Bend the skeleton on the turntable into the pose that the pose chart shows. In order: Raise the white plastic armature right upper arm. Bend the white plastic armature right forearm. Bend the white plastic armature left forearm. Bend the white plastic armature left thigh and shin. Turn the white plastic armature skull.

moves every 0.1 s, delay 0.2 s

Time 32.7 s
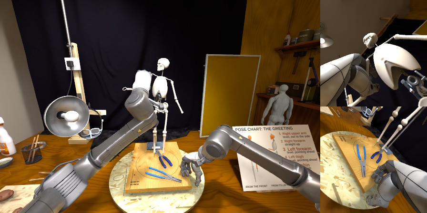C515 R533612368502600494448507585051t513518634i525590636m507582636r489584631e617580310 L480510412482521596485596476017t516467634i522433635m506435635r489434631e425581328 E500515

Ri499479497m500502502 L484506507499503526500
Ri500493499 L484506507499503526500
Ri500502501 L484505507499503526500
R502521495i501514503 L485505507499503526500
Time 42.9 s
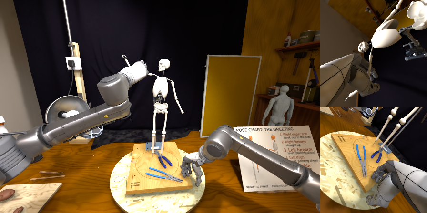C515 R534612368503600493448508585051t513518634i525587636m507584636r489584631e619580310 L471497407469492595416548476015t516467634i524437634m506435635r489434631e396552320 E500515

Ri499483498 L500517499
Ri499483498 L500517499
Ri499482498 L500517500
hold
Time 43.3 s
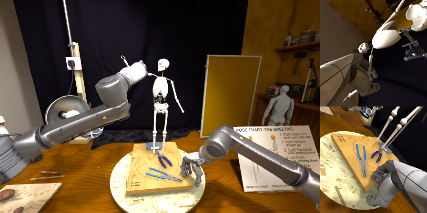C515 R534612368503600493448508585051t513518634i525586636m507584635r489584631e619580310 L470498406469493595416549476016t516467634i524436634m506435635r489434631e395553319 E500515

hold
hold
L503513504501500501500
L503512505500498495500
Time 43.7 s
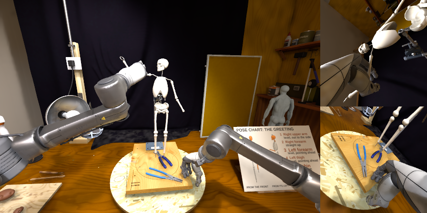C515 R534612368504600492448508585048t513518634i525582635m507584635r489584631e619580311 L470499405469493595416549476016t516467634i524436634m506435635r489434631e395553319 E500515

L504510506499498492500
Ri499488500 L504507506499497492500
L503505507499497491500e511506506
L503503507499497491500e512505506
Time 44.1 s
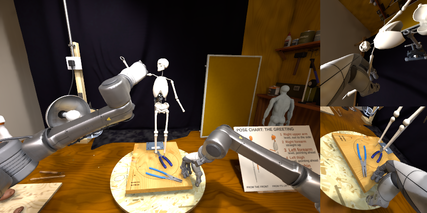C515 R534612368504600492448509585047t513518634i525581635m507583635r489584631e619580311 L471499406466499594424559473013t516467634i524441633m506435635r489434631e399556321 E500515

Ri498490500m499506503 L506503505500497495500
Ri498491500m499507503 L511502503
Ri498492500 L513502502
Ri499493500 L513502503500500502500
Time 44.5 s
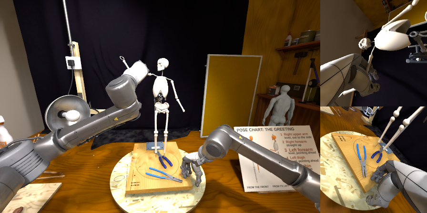C515 R534612367504600492448509585047t513518634i525580635m507583635r489584631e619580310 L472500407462505592432567469011t516467634i525444632m506435635r489434631e404558323 E500515

L508503503499499506500
Ri499494500 L504503502499498511500
Rm500507502 L501503501499498513500
Ri499494500 L501504502498498514500
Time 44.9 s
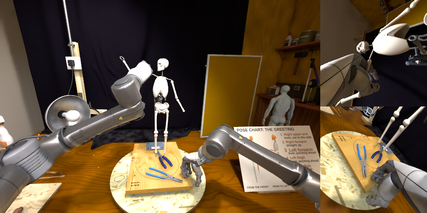C515 R534612367504600492448509585047t513518634i525581635m506583635r489584631e619580310 L475500408461504592429563467012t516467634i524444632m506435635r489434631e407557325 E500515

Ri499495500 L501506503498498514500
L501507504498497515500
L501508505498497515500e491486495
Ri499494500 L501509505499498516500
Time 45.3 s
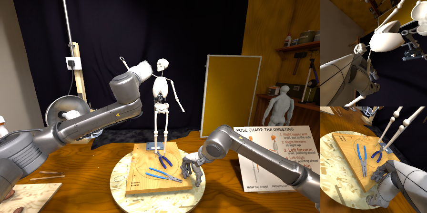C515 R534612368504600492448509585049t513518634i525582635m506585635r489584631e619580311 L474499408458499591421549464013t516467634i524442633m506435635r489434631e405551324 E500515

Ri499495501m500505503 L502508505501501514500t501497499
Rm500504503 L504507505503504512500t501495499
L505507505504506512500t501494499
L506506504505507512500t501493499
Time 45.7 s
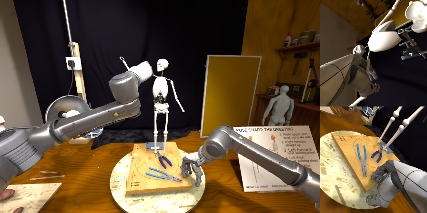C515 R534612368504600492448509585049t513518634i525583635m506585635r489584631e619580311 L474498408459495591418545465015t515468634i523440633m506435635r489434631e403549323 E500515

Ri499496500 L507506503505508512500
Ri499497500m500505503 L508506502505507511500
Ri499498500 L507507502503505510500
L507507501
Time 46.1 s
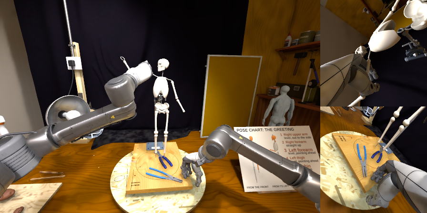C515 R534612368504600492448509585048t513518634i525581635m506584635r489584631e620580310 L476497409468488594414545477013t516467634i523440633m506435635r489434631e401553322 E500515

Ri499499501
Ri499500501
L506507501501501509500
Ri499501501m501506503 L506507500504501512500
L505506500506500514500
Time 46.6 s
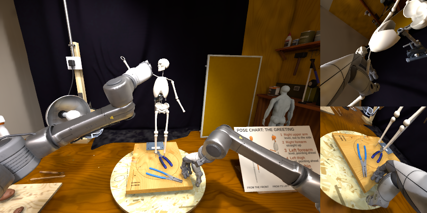C515 R534612368504600492448509585048t513518634i525581635m506583635r489584631e620580310 L476497409471486595413545480013t516467634i523440633m506435635r489434631e401554322 E500515

L505506500507500516500
Ri499501501 L504506501507500517500
L503506501507500518500
Ri500501501 L503506502507500518500t500499500
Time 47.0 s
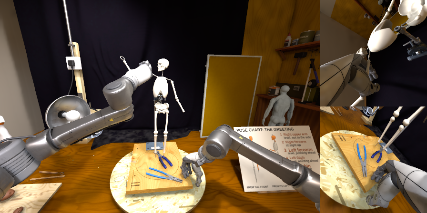C515 R534612368504600492448509585049t513518634i525582635m506585635r489584631e619580310 L476496408472476593410541483015t516468634i523438634m506435635r489434631e400556322 E500515

Rm501503503 L504506502506502517500t500500501
L504507502505504516500
Ri499501501m501502503 L505507501505506516500t500498501
L505508501505506515500t501494500
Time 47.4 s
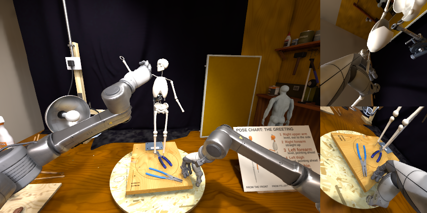C515 R534612368504600493448508585050t513518634i525583635m507586635r489584631e619580310 L476495407476466591408538490017t515469635i522437634m506435635r489434631e399561322 E500515

Rm501501503 L505508501505507514500t502491499
L505509501504507513500
L504509502503504512500
Rm501501503
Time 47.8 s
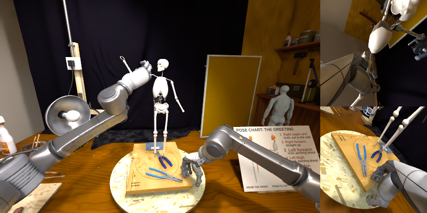C515 R534612368504600493448508585050t513518634i525583635m507586635r489584631e619580310 L477495407487459590406534502017t515469635i523437634m506435635r489434631e400568322 E500515

Ri499502501m501500503
hold
Ri499503501 L503508504500499508500
L502507503501501503500
L502506502501502498500
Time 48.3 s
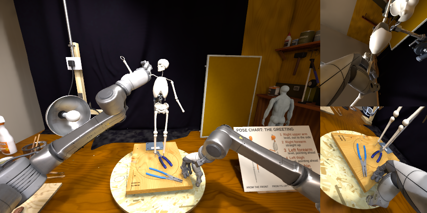C515 R534612368504600493448509585049t513518634i525583635m507585635r489584631e619580311 L478495407491457590406532506015t516467635i523437634m506435635r489434631e401571322 E500515

Rm500500503 L501505502501503495500t500501499
Ri499504501m500500503 L499504502500504493500t499504499
L499504502495501494500t499508499e495496499
Ri499505501m500500503 L498505502489497497500t500503500e476468497
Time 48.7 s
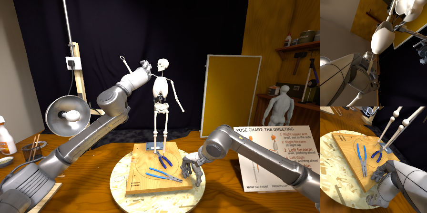C515 R534612368504600493448509585049t513518634i525582635m507585635r489584631e619580310 L478495406490458590409541510010t516464634i524440633m506435635r489434631e406579322 E500515

L497506503486496498500t500499500e475461496
Rm501500503 L499505503490497499500
Ri499506501
Rm501499503 L500504503
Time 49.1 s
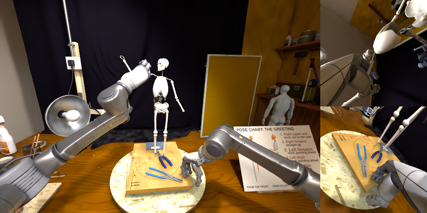C515 R534611368504600493447509585049t513518634i525582635m506584635r489584631e619580310 L477496407486471595413550502015t515469634i525442633m506435635r489434631e402570322 E500515

L501501502500500500500
Ri499506501
Ri499507501m500499503
hold
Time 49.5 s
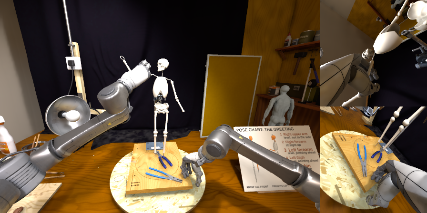C515 R534612368504600493447509585049t513518634i525582635m507584635r489584631e619580310 L477496407484475595414551499012t516467634i525443633m506435635r489434631e401568322 E500515

Ri499508501
L501502502499500500500
L500503503496499499500
Ri499509501 L499504504492497498500
L499504503488496497500
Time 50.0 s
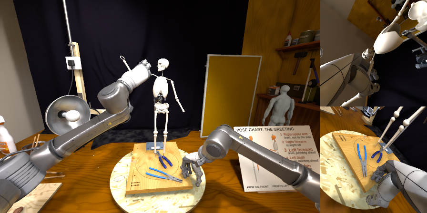C515 R534612367505600493447509584049t513518634i525582635m506584635r489584631e619580310 L477496407484476596414551499012t516467634i525444632m506435635r489434631e401567322 E500515

Rm500499503 L500505503485496497500
L500505503483496497500
Ri499510501 L500505502483496497500
Rm500498503 L500506502483496497500
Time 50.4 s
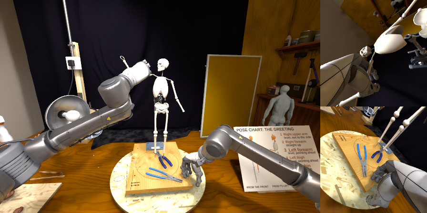C515 R534612367505600493447509584049t513518634i525582635m506584635r489584631e619580310 L476498408478495598417554484012t516467634i525444632m506435635r489434631e399559321 E500515

L501505502483496497500
L501505502484496498500e504475499
Ri499511501 L501505501484496498500
L501505501483495498500
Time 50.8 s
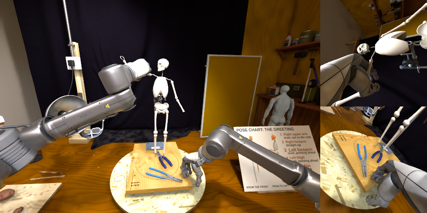C515 R534612367505600493447509584049t513518634i525582635m506584635r489584631e619580310 L475501408473521594422552466012t516467634i525444632m506435635r489434631e400547321 E500515

L501505501483496499500
Ri499512501m501498503 L501504500484496499500
L501504499484496499500
L501504500483496499500
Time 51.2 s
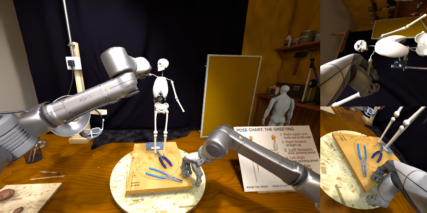C515 R534612367505600493447509584049t513518634i525582635m506584635r489584631e619580310 L475503407469544584426544449012t516467634i525444632m506435635r489434631e403537321 E500515

L501504500485498500500
Ri499513501 L502503500493503503500
Rm500497503 L503502501499507505500
L503502502502509506500t500500501
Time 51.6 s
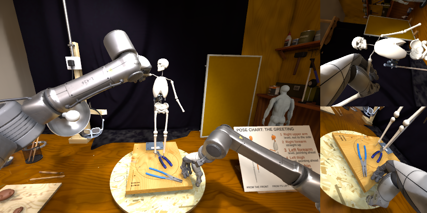C515 R534612367505600493447509584049t513518634i525582635m507585635r489584631e619580310 L474505406466562571429532437012t516467634i525444632m506435635r489434631e409530321 E500515

Ri499514501 L503502502503509507500t500499501
L503503502503510508500
L504503501502511509500t501496500
Ri499515501 L504504501502512510500t501495499
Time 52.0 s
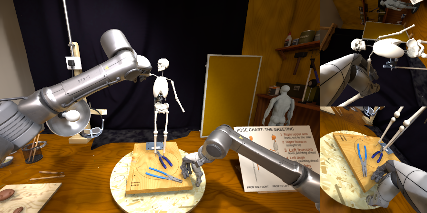C515 R534612367505600492447509584048t513518634i525582635m507584635r489584631e619580310 L475505406470559575422529445014t515469635i524442633m506435635r489434631e407529321 E500515

L504504502503513511500t501494499
L503505502503513513500
Ri499516500 L504504502502512513500
hold
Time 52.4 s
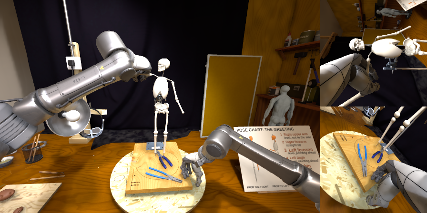C515 R534612367505600492447509584048t513518634i525582635m507584635r489584631e620580310 L476505407476556580414526456010t516465634i523442633m506435635r489434631e405531320 E500515

Rm500498502
L504504500
Ri499513501m500499502
L504504500502504509500t500502500i501502500
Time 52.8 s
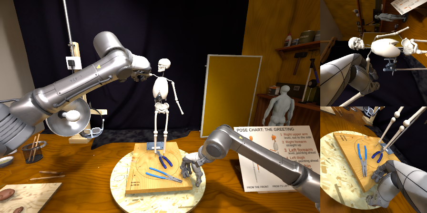C515 R534612367505600492447509584050t513518634i525586635m507583635r489584631e619580310 L476505407479555581412524460009t516464634i523442633m506435635r489434631e404531319 E500515

Ri499512501 L504504501502502506500t500501500i500501500e498497498
Rm499499502 L503504501501500502500i500499500
Ri499511501 L502504501501497498500m500499500r500499500
L501503502501494494500t500501500i500498500m500498500r500498500
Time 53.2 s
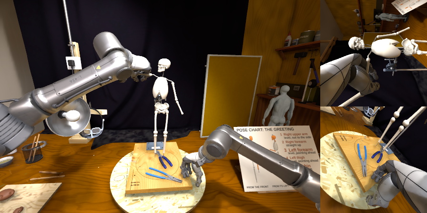C515 R534612367504600492447509584050t513518634i525586635m507584635r489584631e620580310 L476505407479555581412526460010t516464634i523442633m506435635r489434631e403531319 E500515

Ri500510501 L501501502501492491500t500502500i500498500
Ri500509501 L501500500501492490500t499504500i500496500m500496500r500496500
L502496495502495493500t499507500i501488501m500493500r500493500
Ri500508501 L504491489501497496500i501489502r500494500
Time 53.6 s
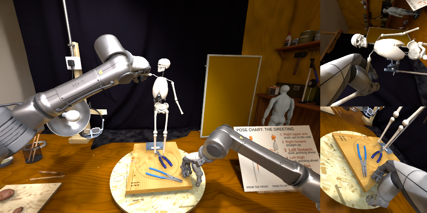C515 R534611367504600493447508584051t513518634i524586635m506584635r489584631e619580310 L475505407479558578421537451013t516466634i523440633m506433635r489432631e403533320 E500515

L505487484i501492502
L507485480501500500500i501496501
Ri501507502 L507483477502500501500i501498501
L507484477505500502500
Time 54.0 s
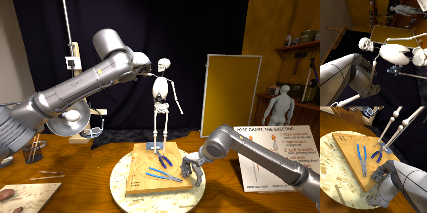C515 R534612367504600493447508584050t513518634i524586635m507584635r489584631e619580310 L477501401479558578425542449028t515472634i524428635m506426635r489426631e404533320 E500515

Ri501506502 L506488482510501505500
L504494488514502507500
Ri501505501 L500497491516502507500
L497497491517502507500
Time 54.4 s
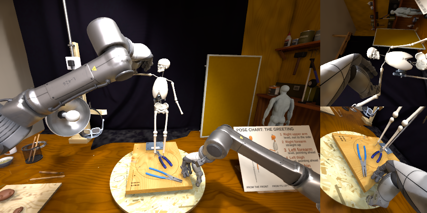C515 R534611367504600493447508585050t513518634i525586636m507584636r489584631e619580310 L479494392477548585423544454030t515472634i525427636m506426635r489426631e402530319 E500515

Ri501505500m499499500 L494498492516502507500
L491499494516502507500
Ri500504500 L489501497516502507500
L487503500517502507500
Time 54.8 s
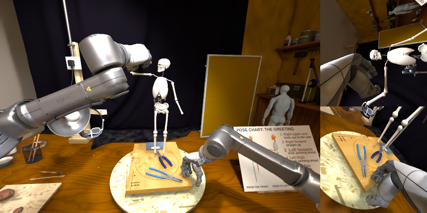C515 R534611367503600493447508585050t513518634i525586636m507583636r489584631e619580310 L477492388476523594417545468030t515472634i525427636m506426635r489425631e396535317 E500515

Ri500503501 L487504501517502508500e478522490
L487504501516502508500
Ri500502501 L488504501515502507500
Ri500502502m500501502 L490504502514502505500
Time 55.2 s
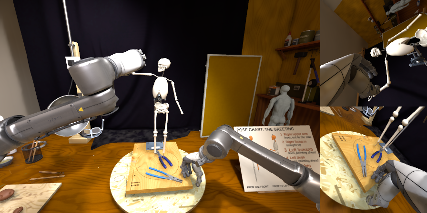C515 R534612367503600492448508585049t513518634i525586635m506583635r489584631e620580310 L471491387478496597411542482030t515472634i525427636m506426635r489425631e388544313 E500515

L493503502510501504500
Ri500501502 L496502502506500503500
L499500501503500502500
Rm500502501
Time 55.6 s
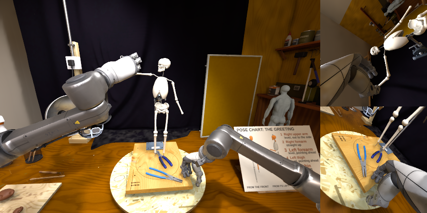C515 R534612367504600492448508585049t513518634i525585635m506582635r489584631e620580310 L467492386481477596408537491030t515472634i525427636m506426635r489425631e383553310 E500515

Ri500501502 L502501502500500500500
Ri500500502m500503501
hold
hold
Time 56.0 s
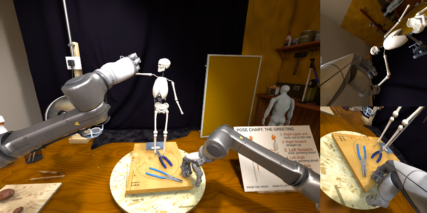C515 R534611367503600492448508585049t513518634i525585636m506583635r489584631e620580310 L466492386482475595407537492030t515472634i525427636m506426635r489425631e382554310 E500515

Ri500499501m500503501
L503500501
L504500501
Ri500498501m500504501
hold
Ri499498501
